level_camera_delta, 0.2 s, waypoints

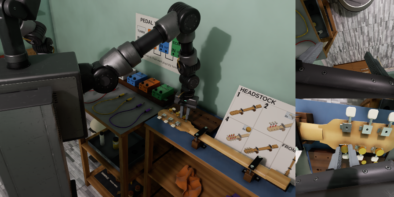R 213 735 1018, 1 100 0, -90 1 44, 18. L -477 618 1103, 0 100 0, -94 0 -33, 110. Base. Camera 829, 2 53 85, 100 -3 0

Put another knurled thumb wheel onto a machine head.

R499502500499501501494 L500500501 B500500500
